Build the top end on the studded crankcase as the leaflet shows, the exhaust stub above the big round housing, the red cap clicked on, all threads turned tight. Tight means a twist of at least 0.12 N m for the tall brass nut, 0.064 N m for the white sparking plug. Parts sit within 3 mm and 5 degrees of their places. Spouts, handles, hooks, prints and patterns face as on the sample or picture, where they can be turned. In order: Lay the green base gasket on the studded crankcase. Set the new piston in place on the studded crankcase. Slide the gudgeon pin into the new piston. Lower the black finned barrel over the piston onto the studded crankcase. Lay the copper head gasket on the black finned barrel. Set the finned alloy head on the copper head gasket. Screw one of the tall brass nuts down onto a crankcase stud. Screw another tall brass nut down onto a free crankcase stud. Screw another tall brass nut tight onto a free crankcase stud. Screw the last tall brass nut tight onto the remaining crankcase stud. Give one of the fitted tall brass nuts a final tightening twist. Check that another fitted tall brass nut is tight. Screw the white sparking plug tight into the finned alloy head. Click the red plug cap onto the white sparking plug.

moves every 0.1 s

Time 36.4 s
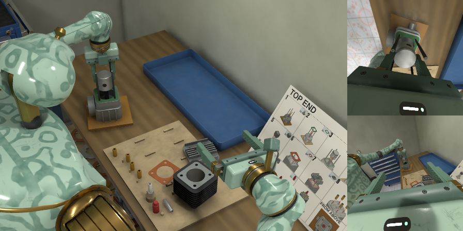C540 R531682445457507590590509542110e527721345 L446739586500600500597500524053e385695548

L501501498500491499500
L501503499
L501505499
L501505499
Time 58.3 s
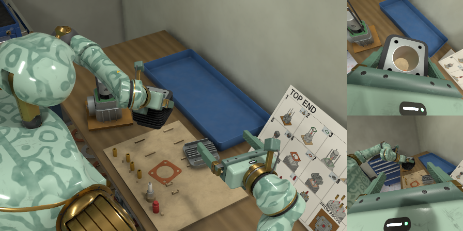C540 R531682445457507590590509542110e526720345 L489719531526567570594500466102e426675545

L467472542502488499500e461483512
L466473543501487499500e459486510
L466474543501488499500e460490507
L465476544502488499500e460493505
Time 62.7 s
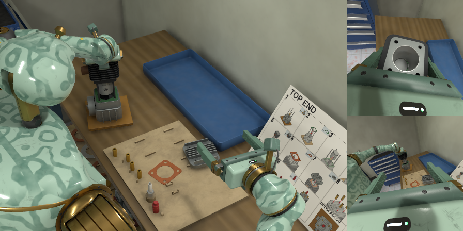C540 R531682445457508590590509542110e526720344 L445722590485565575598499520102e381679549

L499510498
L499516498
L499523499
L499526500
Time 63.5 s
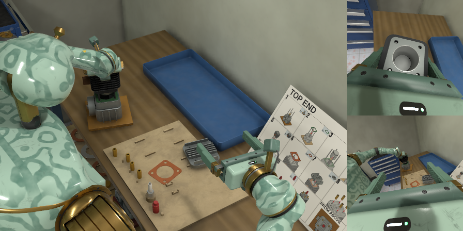C540 R531682445457507590590508542110e526720344 L445733590486564576598499520102e382683549

hold
hold
L499509499
L499510499498500500500
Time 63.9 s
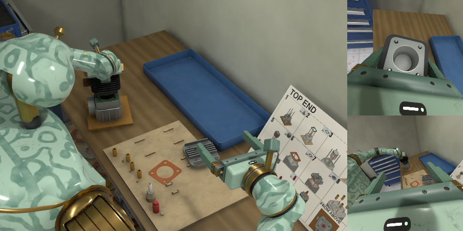C540 R531682445457507590590508542110e526720345 L445734590486564576598499520102e382684549

hold
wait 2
L499508499498500501500
L499509499497500501500
L499511499
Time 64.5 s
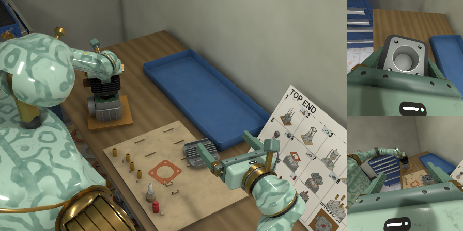C540 R531682445457507590590509542110e526720344 L445735590485564575598499520102e383684549

L498512499
L498513499
L498514499
L498514499
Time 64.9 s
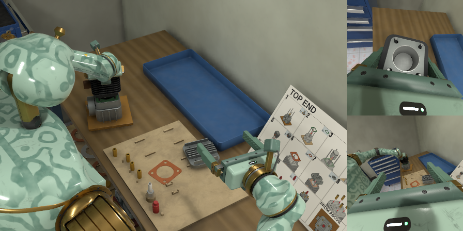C540 R531682445457507590590509542110e526720344 L445737590485565575598499520102e383685549

L499513499
L499509498
L499511498
L499513498
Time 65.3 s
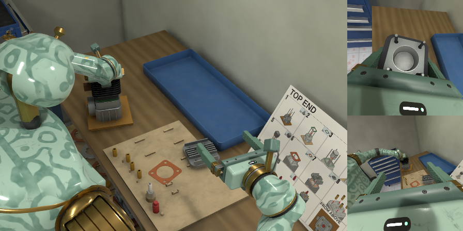C540 R531682445457507590590508542110e526720344 L445739590485564575598499520102e383686549

L499514498
L498514498
hold
L500498499500500500500
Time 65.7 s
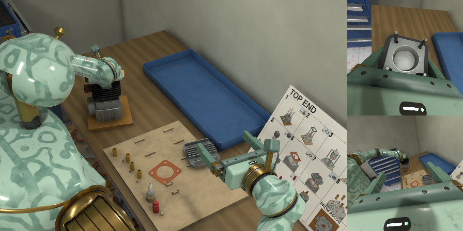C540 R531682444457507590590508542110e526720344 L445741590485565575598499520102e384686549

L499498499499500500500
L499498500499500500500
hold
hold
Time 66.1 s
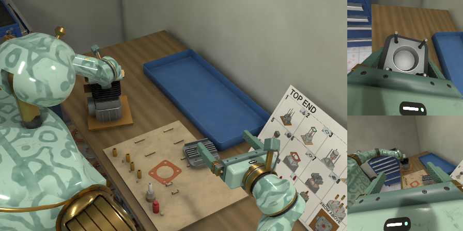C540 R531682445457507590590509542110e526720345 L445741590485565574598499520102e383686549

L500498499
L499499498499500500500
L499500498
L499502498
L499502498
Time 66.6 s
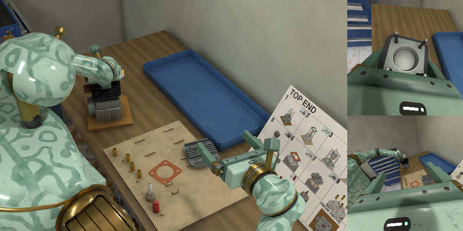C540 R531682445457507590590509542110e526720344 L445741590485565574598499520102e383686549

hold
hold
L499504498
L499506498499499500500
hold
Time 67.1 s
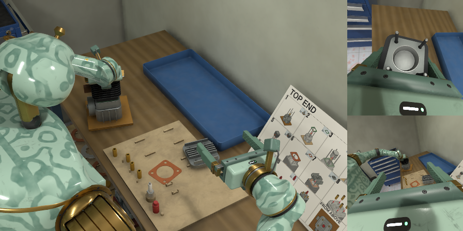C540 R531682445457507590590508542110e526720344 L445741590485565575598499520102e383686549

hold
L500509498
L500510499
L500511499
hold
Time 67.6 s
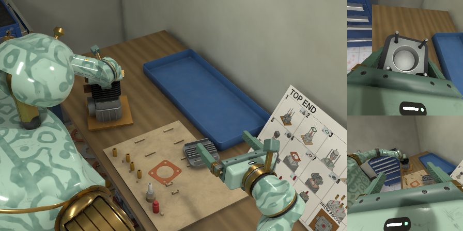C540 R531682444457507590590508542110e526720345 L445741590485565575598499521102e384686549

hold
L499508499
L499506499498501500500
L500503499
L499503500498500500510
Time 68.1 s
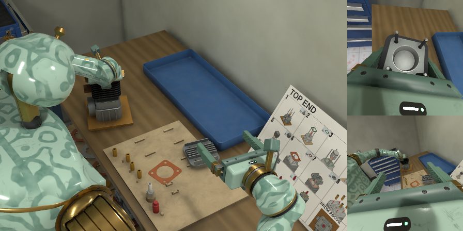C540 R531682445457507590590509542110e526720344 L445741590485565574598499520103e383686549

hold
hold
L500500499
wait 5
L499501500
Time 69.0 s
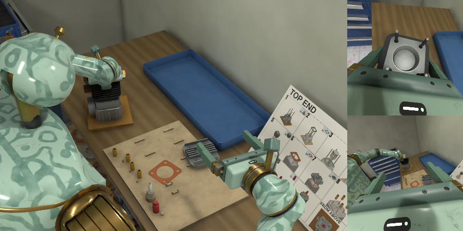C540 R531682445457507590590509542110e526720344 L445742590485566574598500520110e383686549

hold
hold
hold
L500484500499499500500
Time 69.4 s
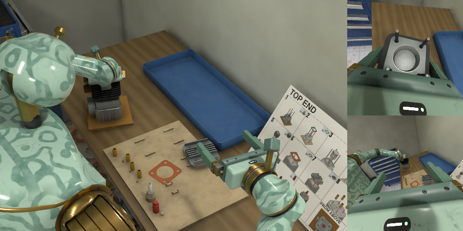C540 R531682445457507590590509542110e526720344 L445742590485566573598500520110e383686549

L500468499497498500500
L502459495496498499500
L506460489496497499500
L515467477494495498500
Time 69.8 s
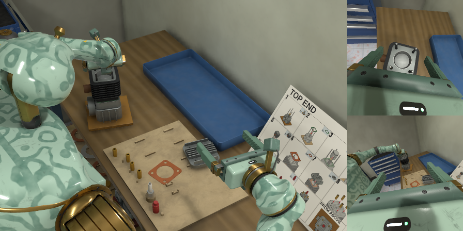C540 R531682445457507590590509542110e526720345 L446727588483570570597500523110e383681550

L524476465492493497500
L530489457490492497500e535482504
L532501452489491496500
L532510452489491496500
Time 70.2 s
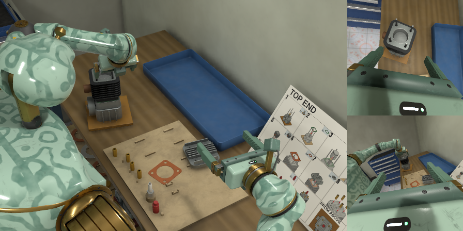C540 R531682445457507590590509542110e526721345 L458722568479581555594499535110e397675551

L531516452488491495487
L530520453488491495500
L530522454489491494500
L530525454489491494500
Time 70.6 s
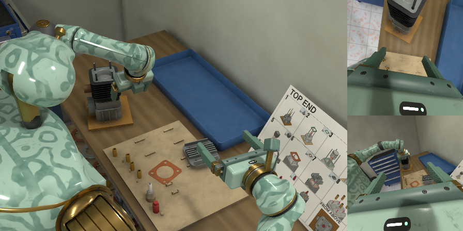C540 R531682445457507590590509542110e526720345 L471730548479590539588500547097e412673549

L530527456489491494500
L529529457489492493500
L529531458489492492500e523526491
L528532459490491492500
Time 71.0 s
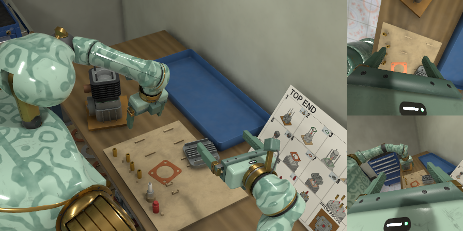C540 R531682445457507590590509542110e526720345 L483743530484596521581501558097e424681545

L527534460490491492500
L526537463490492491500
L525540466491492491500
L522544469491491490500
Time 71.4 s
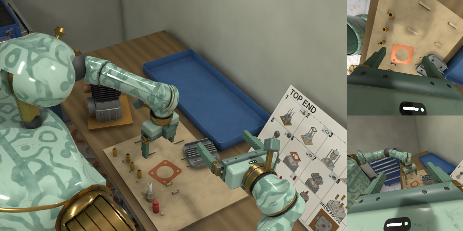C540 R531682445457508590590509542110e526720344 L494759514493600506573501568097e432693540

L518543475492492491500
L511529485495495494500
L504511495498498497500
hold
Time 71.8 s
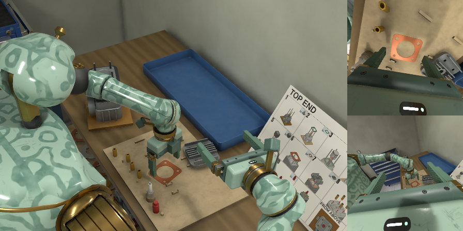C540 R531682445457507590590509542110e526720345 L498769508499600499568501573097e433703536

hold
hold
hold
L499510500
L499520500500500499500
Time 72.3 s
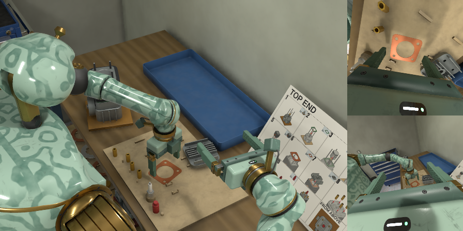C540 R531682445457507590590509542110e526720345 L498769509500600499568501573097e432704536

L499521500
L500515500
L500512500
L500509500
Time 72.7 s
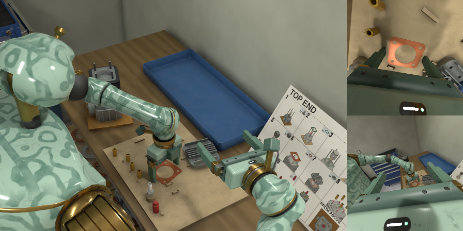C540 R531682445457507590590508542110e526720345 L498776509500600499568500573097e432707535

L500510500500500500497
hold
hold
hold
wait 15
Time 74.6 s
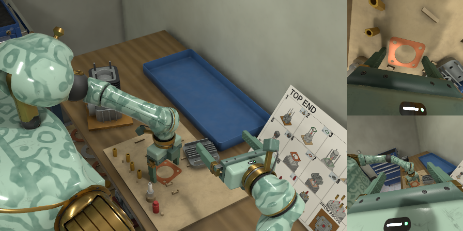C540 R531682445457507590590508542110e526720345 L498776509500600499568500573096e432707535

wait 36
L500508500
L500506500
hold
hold
hold
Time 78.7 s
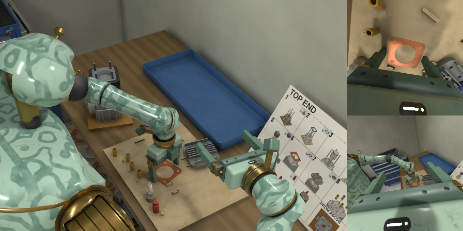C540 R531682445457507590590508542110e526720345 L498776509500600499568500573095e432707535

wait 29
L500504500
L500503500
L500503500500500500497
L500503500500500500496
hold
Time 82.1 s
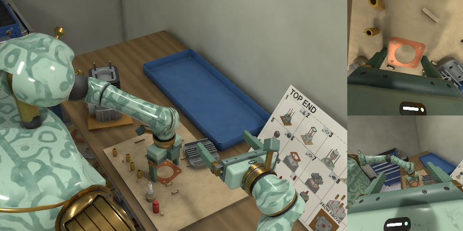C540 R531682445457507590590508542110e526720345 L498776509500600499568500573091e432707535

L500503500500500500497
hold
L500503500500500500497
hold
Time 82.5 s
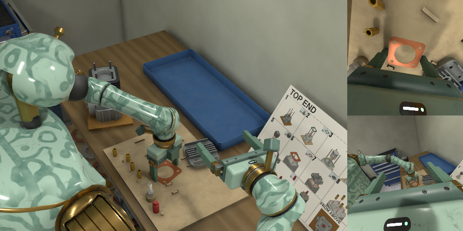C540 R531682445457507590590508542110e526720345 L498776509501600499568500573086e432707535

L499503500
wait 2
L499500500500499500500
L499497500
L499495500500499500500
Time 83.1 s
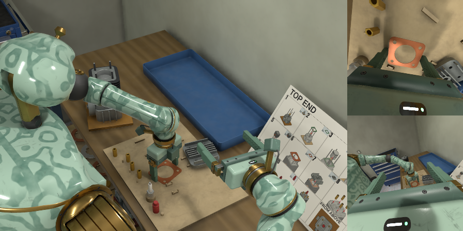C540 R531682445457507590590509542110e526720345 L498776509500600499568500574086e432707535

L499490501500498500500
L496478505500496500500
L492466512500493500500
L486458519500491500500
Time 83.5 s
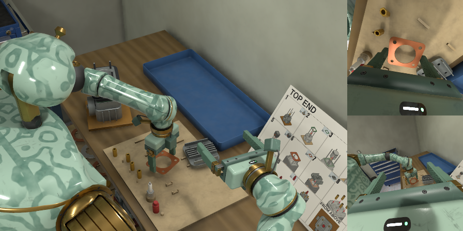C540 R531682445457507590590509542110e526720345 L496765512501600499562500579086e429702538

L481456525500490501500
L478456530500488501500
L477458532500486500500
L476460534500486500500
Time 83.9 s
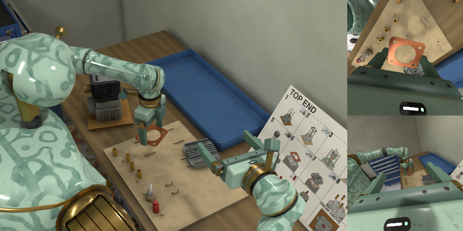C540 R531682445457507590590509542110e526720345 L487747525501600500547500588086e419690546

L475462535500486501500
L474465536500486501500
L473467538500486501500
L471470540500486501500
